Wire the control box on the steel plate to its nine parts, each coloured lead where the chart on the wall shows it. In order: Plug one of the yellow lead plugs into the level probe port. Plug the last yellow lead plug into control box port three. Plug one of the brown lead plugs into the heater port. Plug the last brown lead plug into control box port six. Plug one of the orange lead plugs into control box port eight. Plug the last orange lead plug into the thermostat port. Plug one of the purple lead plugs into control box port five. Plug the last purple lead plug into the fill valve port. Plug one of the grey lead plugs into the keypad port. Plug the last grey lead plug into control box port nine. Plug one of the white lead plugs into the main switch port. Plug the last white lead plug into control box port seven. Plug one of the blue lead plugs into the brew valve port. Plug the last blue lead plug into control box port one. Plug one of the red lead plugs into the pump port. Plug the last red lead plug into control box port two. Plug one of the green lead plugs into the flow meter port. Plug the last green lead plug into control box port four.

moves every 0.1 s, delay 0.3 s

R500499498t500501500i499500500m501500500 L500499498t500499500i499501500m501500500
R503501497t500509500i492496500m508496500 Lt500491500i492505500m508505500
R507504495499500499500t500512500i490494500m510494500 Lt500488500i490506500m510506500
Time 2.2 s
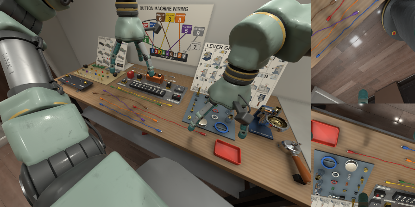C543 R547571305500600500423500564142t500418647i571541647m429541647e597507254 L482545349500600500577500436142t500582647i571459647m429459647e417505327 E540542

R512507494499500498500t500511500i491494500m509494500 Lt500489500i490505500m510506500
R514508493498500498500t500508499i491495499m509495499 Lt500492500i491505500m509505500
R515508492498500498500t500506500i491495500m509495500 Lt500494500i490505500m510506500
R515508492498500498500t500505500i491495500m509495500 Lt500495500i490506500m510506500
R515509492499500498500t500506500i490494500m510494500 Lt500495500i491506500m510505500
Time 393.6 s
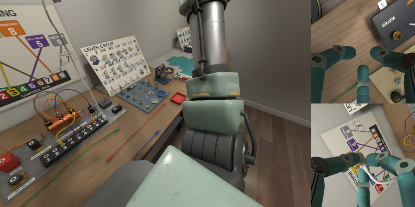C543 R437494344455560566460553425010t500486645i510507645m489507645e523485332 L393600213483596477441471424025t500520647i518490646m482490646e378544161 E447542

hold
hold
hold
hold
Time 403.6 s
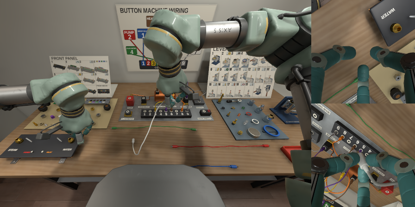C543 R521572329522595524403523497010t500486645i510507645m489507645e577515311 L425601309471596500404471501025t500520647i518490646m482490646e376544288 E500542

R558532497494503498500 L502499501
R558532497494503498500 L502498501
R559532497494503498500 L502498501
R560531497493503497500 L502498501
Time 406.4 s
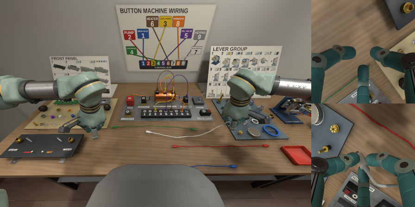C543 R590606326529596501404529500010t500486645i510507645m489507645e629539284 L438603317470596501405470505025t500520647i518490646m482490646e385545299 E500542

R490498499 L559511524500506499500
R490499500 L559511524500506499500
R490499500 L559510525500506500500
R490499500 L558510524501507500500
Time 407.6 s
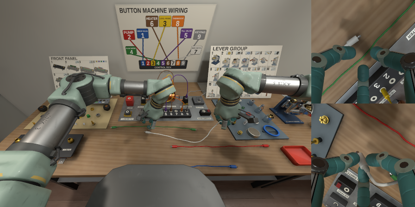C543 R581606327529596501404529499010t500486645i510507645m489507645e623539290 L492618338471596506407470522025t500520647i518490646m482490646e439554323 E500542

hold
hold
hold
L498507497
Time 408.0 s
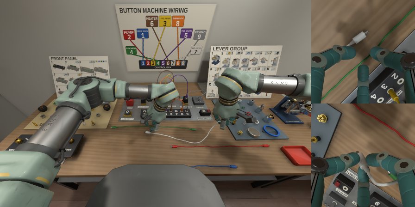C543 R580606327529596501404529500010t500486645i510507645m489507645e623539291 L495622338471596507407471522025t500520647i518490646m482490646e443557323 E500542

L496515494500499500500
Rm511497494 L495523491
L495524491500498500500
L496521493
Rm511498495 L497518496
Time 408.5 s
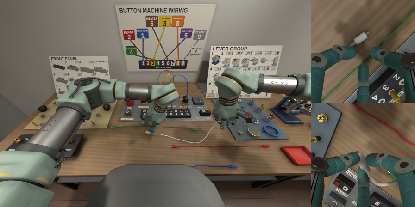C543 R580606327529596501404529500010t500486645i510507645m489507645e622539291 L495623337471596507407471522025t500520647i518490646m482490646e442559323 E500542

L499514498
L499511499
L497506500
L494504500
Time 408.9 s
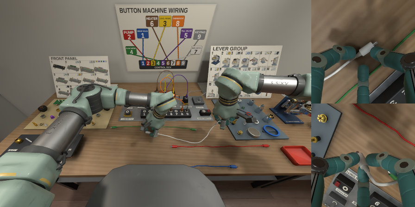C543 R580606327529596501404529499010t500486645i510507645m489507645e623539291 L494631335471596506407471520025t500520647i518490646m482490646e442564323 E500542

L491504500
L490504501
L491504500
Lt500501500i497502500m503502500
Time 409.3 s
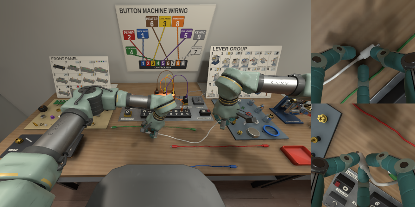C543 R580606327529596501404529500010t500486645i510507645m489507645e622539291 L493633335471595507407470520024t500520646i518490646m482490646e441566323 E500542

L496502498i496502500m504502500
hold
Lt500501501i497502501m504502501
Lt500501501i497502501
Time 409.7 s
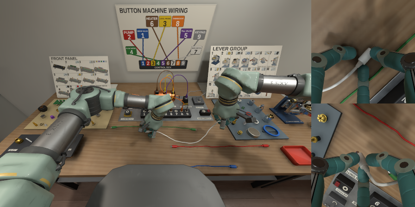C543 R580606327529596501404529499010t500486645i510507645m489507645e622539291 L491634336471595507407470520023t500520646i517490646m483491646e440566323 E500542

Lt500498499i497501498m503501498
Lt500495498i495502496m506502496
hold
L498500499i497502498m504503497
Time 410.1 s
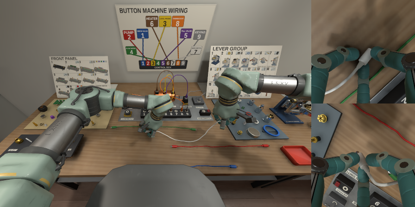C543 R580606327529596501404529500010t500486645i510507645m489507645e622539291 L491634336471596507407471520017t500521646i513493647m487493647e439566323 E500542

Li496503498m504504497
Lt500496499i495503498m505505497
L499496498t500495498i494504497m506505496
L500492498t500494498i493504497m508505496
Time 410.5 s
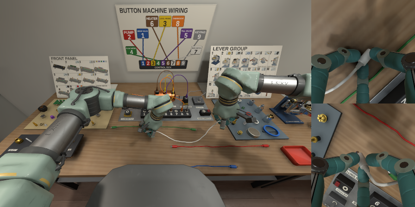C543 R580606327529596501404529499010t500486645i510507645m489507645e623539291 L491634336471596507407470520014t500519645i511493645m489493645e439566322 E500542

L504484497t500492497i492505496m509506495
R497497499i489497495 L509475497t500492497i491504495m510506495
R485491497 L513460496t500493497i490504495m511505495
R472484496501500500500 L513448494t500493497i488505494m511506494
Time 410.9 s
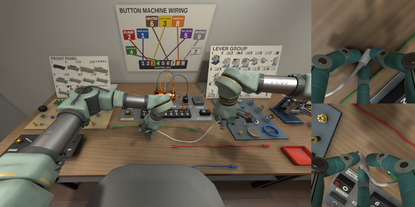C543 R580606327529596501404529499010t500486645i510507645m489507645e623539291 L491633335471595506407470520013t500518645i510495644m489494645e439566322 E500542

R461479495502500500500 L500441491500497500500t500492496i488505493m512506493
R457477494 L482442489501495500500
R456476494502500500500 L463448487502493499500
R456476494502501500500 L452453486503492499500i488504493
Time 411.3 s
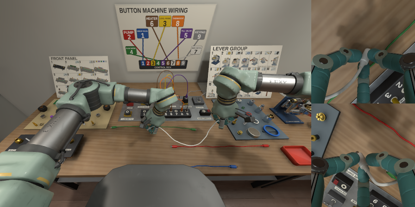C543 R577604327529596501404529500010t500486645i510507645m489507645e620538293 L494623334471596506407471520009t500516644i510496644m490495645e441558323 E500542

R456476494503501500500i488498494 L447457485503492500500t500493497
R456476494503501500500 L446458485503492500500
R456476494e464483519 L446459485503492500500
R458477494502500500500e463483517 L447460485503492500500
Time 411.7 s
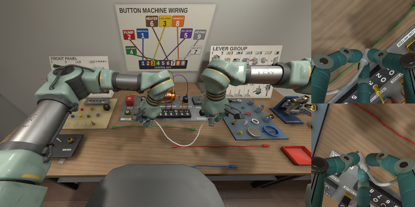C543 R563597326529596503404529500010t500486645i510507645m489507645e611533300 L486605331472596506405471514009t500516644i510496644m490495644e433546322 E500542

R464480495502500500500 L455466487502493500500
R472485496 L465474489501494500500
R484490497 L480484493
R493495498
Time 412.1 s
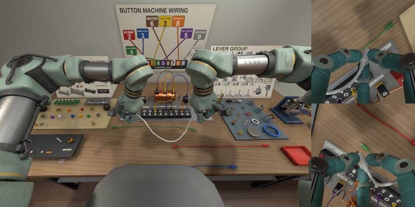C543 R549589324529595506404529502010t500486645i510507645m489507645e600528306 L469592327472596508404471504009t500516644i509495644m490495644e416537316 E500542

hold
L500498499500500501500i487503493m512505493
hold
hold
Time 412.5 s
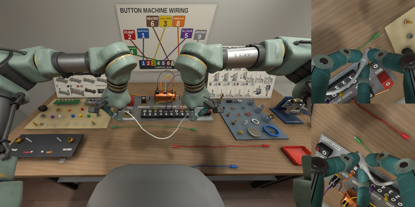C543 R542585324529595507404529502010t500486645i510507645m489507645e595525309 L460586324472596507404472499009t500516644i509495644m490495644e408532312 E500542

hold
Lm513505493
hold
R505501504502504502500 L506500502
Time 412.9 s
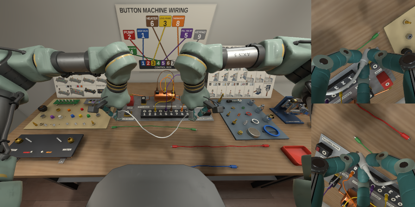C543 R542585323529595507404529502010t500486645i510507645m489507645e594525309 L460585324471595507404471499009t500515644i509495644m490495645e408532311 E500542

R513506512504509506500 L517502507500498500500
R521510520506515509500 L528504511499497500500
R527512525506518511500 L535505514499496500500
R529513527507519512500 L537505515499496500500m513505493e536510516
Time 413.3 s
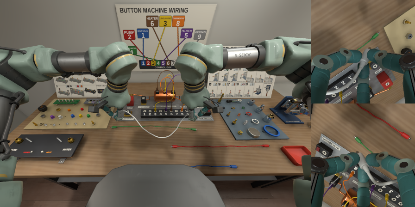C543 R543586324529596507404528504010t500486645i510507645m489507645e595525309 L461586325471595507404471499009t500515644i509495644m490495645e408532312 E500542

R528513527507519512500 L536506515499496500500e535509514
R527513526508519512500 L535506515499497499500i487503493e537510513
R527513525508519512500 L534506515499497499500
R527512526508519512500 L534505515499497499500
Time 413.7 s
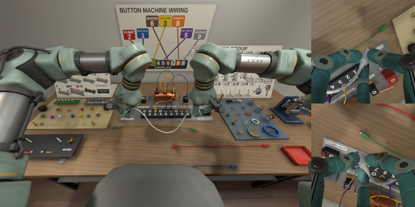C543 R551590332518598509404516525010t500486645i510507645m489507645e604532305 L471588329470595504405471495009t500515644i509495644m490495645e418533316 E500542

R527513526507519512500 L534505515500496500500m513504493
R527513526507519512500 L535505515500496500500t500493497
R526513526507519512500 L534506515499496500500
R526513526508519512500 L534506514499497499500m513505493
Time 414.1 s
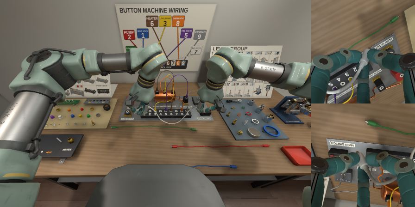C543 R560595342506599515412498548010t500486645i510507645m489507645e617543298 L484590335471596501405471491009t500515644i509495644m490494645e432536320 E500542

R526513526508519512500 L534506514499497499500
R526513525508519512500 L534505514499497499500i486504493
R525513525507519512500 L534505515499496500500
R523515524507519512500 L534505515500496500500
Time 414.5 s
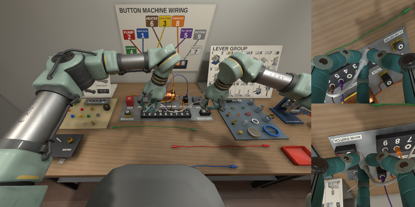C543 R568599350498598521424484563010t500486645i510507645m489507645e622549293 L494592339470596499405471488009t500515644i509494644m490494645e442537321 E500542

R520517523507519512500 L534505515500496500500i486504492
R515521522507518511500i489497494 L532505514500497499500
R508525521507517510500 L530504513499497499500
R502529520506515509500e496539498 L527504512
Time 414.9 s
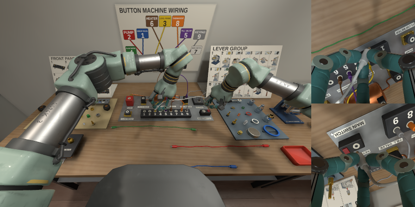C543 R576604359490595530442470576010t500486645i510507645m489507645e626556288 L505594345470595496406470484009t500515644i509494645m490494645e455538321 E500542

R498529517506513508500e491548500 L523503510500498499500
R497526512505511507500e488552500 L519503508500498500500
R498517507t500502499i488497494e490539499 L512501504i486503492
R498508502502504502500
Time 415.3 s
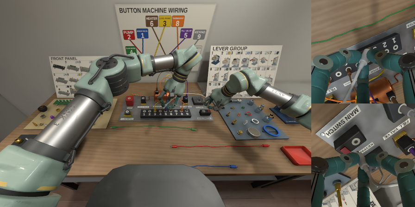C543 R578613367486591539461459582010t500486645i510507644m489507645e627565286 L515596349471596494406470482009t500515644i509494644m490494645e468540319 E500542

R499501500
L498499499501500499500t500494497m514505493
hold
hold
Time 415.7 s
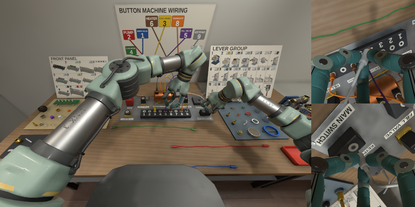C543 R578619369485589543470454584010t500486645i510507644m489507645e624578285 L520597351471595493407470480009t500514644i509494644m490494645e477541317 E500542

L499499498
hold
R500499499m512498494
R501502499499500499500 Lm515505492
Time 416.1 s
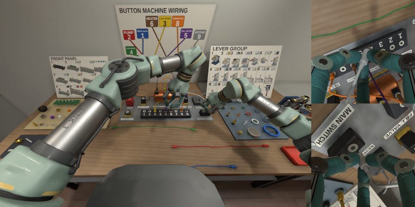C543 R578619370485589544470454583010t500486645i510507644m489507645e624579285 L520597351472596494406471480009t500514644i509494644m490494645e476541317 E500542

R501504499
R500506499 Li486504492
R499506499
R499507499
R499507499
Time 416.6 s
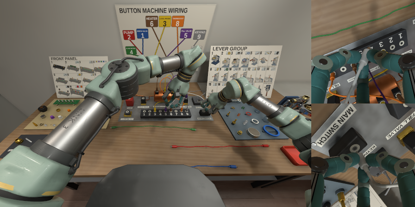C543 R579620370485589543470455584010t500486645i510507644m489507645e624579285 L520597351472596494406471480009t500514644i509494644m490494645e476541317 E500542

R499507499
R499508499t500502499i487497493
R500508499t500504498i486496492m514496493 Lt500495497
R500507499t500505498i485495491m516495492
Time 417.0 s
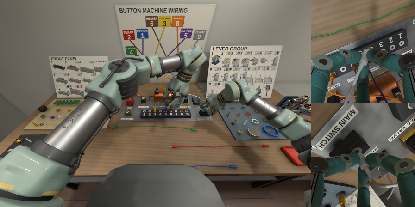C543 R579623370485589543470455584010t500486644i510507644m489507645e624580285 L520597351472596494406471480009t500514644i509494644m490494645e476541317 E500542

hold
Rt500503499 Lt500495498
Ri486494493
hold
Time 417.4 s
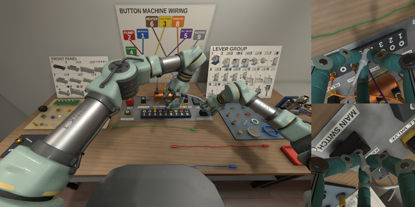C543 R579624370485589543470454584009t500488643i509509644m490508645e624581285 L520597351472596494406471480009t500514644i509494644m490494645e477541317 E500542

hold
Ri485493491
R499505498t500508496i479490486m522491486
R499505498501501501500t500512494i475487482m526488482e498510498
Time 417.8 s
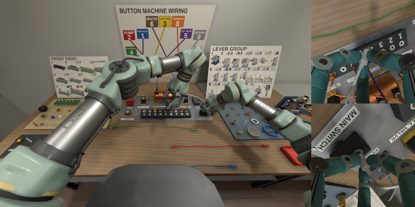C543 R579624370485589543470454584009t500488643i509509644m490509645e624581285 L520597352472596494406471480009t500514644i509494644m490494645e477541317 E500542

R500506497502501501500t500512494i475487482m527488481e499513495
R500508498e498514495 Lm516505491
R499510498i475487481
R499511499
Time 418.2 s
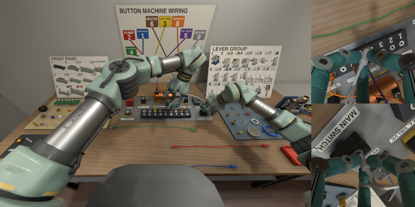C543 R579624370485588544470453583008t500489643i509509644m490509644e624581285 L520597352472596494406471480009t500514644i509494644m490494645e477541317 E500542

R499512499 Li485504492
R499511499i476486483m527487481
Rt500513492i479483483m523483482
hold
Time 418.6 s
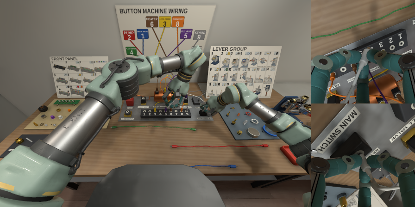C543 R579625370485587546471451582008t500490642i509509643m490509644e624584284 L520597352472596494406471480009t500514644i509494644m490494645e477541318 E500542

hold
R499509499
R499508499
R499509499
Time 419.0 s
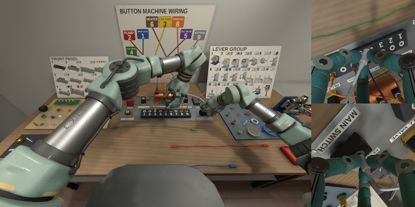C543 R579625370485587546471451582008t500490642i509508643m490508644e624585284 L520597352472596494406471480009t500514644i509494644m490494645e477541318 E500542

R499510499 Lt500496498
R499511498
R499511497
hold
R500510498
R500507500
hold
R499507501
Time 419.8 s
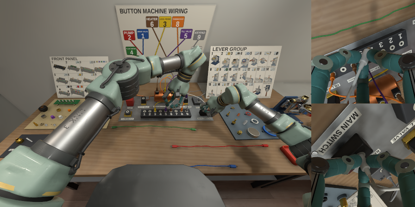C543 R579625370485587546471451582007t500489642i509508643m490508644e624585284 L520597352472596494406471480009t500515644i509494644m490494645e477541318 E500542

Ri478485484m522486483
R498507500
hold
R498507499 Lm517504491
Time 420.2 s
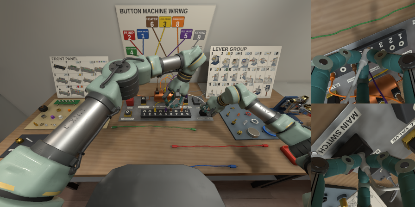C543 R579625370485588546471452583007t500489642i509508643m490507644e624585284 L520597352472596494406471480009t500515644i509494644m490494645e477541318 E500542

R498507498
R499507498 Li485503491
R499507499 Lm516505491
hold
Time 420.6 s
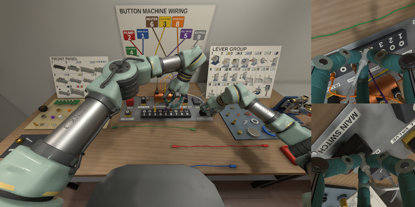C543 R579625370485588546471452583007t500489642i509508643m490507644e624585284 L520597352472596494406471480009t500514644i509494644m490493645e477541318 E500542

hold
R499503499 Li485503492
R499500499t500515492m522486485
R499497500
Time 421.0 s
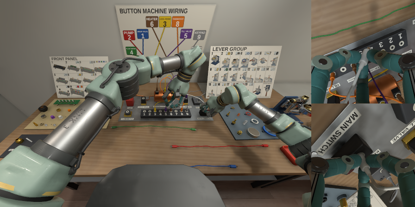C543 R579625370485588546471452583007t500489642i509508643m490507644e624585284 L520597352472596494406471480009t500514644i509493644m490493645e477541318 E500542

R499496500t500512494i483489489m517489489
R499496499t500504498i494496497m506496497
R499496499t500500499i500501500m500501500
R499492499
R500486499m500501499
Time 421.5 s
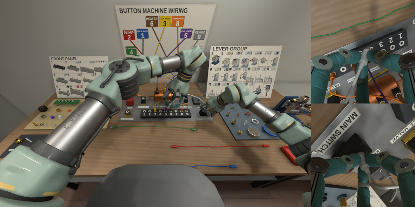C543 R579625370485588545471453583008t500488643i510507644m490507644e624584284 L520597351472596494406471480009t500514644i509493644m490493645e477541317 E500542

R500475497
R501466494500499499500m501500499
R503466488497493496500t500502499 L500501502502497497500
R505472482495487493500t500498501i503501501m497501501 L502503505504495493500
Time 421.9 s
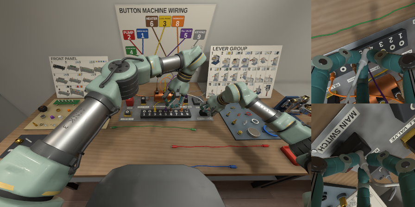C543 R579624369485588545471453583012t500486643i511508645m488508645e624583284 L520597351472596494406471480009t500514644i509493644m490493645e476541317 E500542

R507478479493483490500t500495503i505502502m495502502 L504506508506492490500
R507481477492481489500t500494503i506502502m495502502 L505506509506491489500m517505490
R507482475491481488500t500495503m496501502 L505506510506491489500
R506483474491480488500i503501501 L505506510507491489500
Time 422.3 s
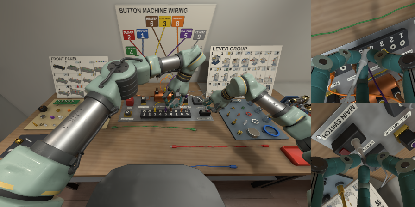C543 R580614367485589542465455582010t500487642i510508644m489508644e626577284 L520598352474596495406474478009t500514644i509493644m490493645e475542318 E500542

R507485473491481488500 L505506510507491489500m516505491
R506488473491480488500t500499500 L505506509507491489500i484503492
R506490473491481488500 L505506509507491489500
R505492472491480489500 L505506509507492489500
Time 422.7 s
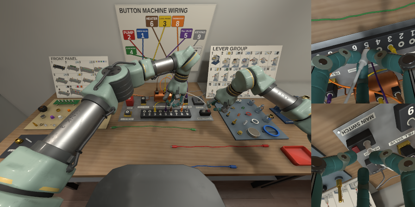C543 R583608359489594531443469576021t500481646i516510646m484509646e628569284 L523600356486599500407487467009t500514644i509493644m490493645e470546320 E500542

R505492471492481489500 L505507509507491489500
R505493470492481489500 L505507509506492489500
R505493470492481488500 L505507508506491489500
R505494470491480488500 L504507508506491489500
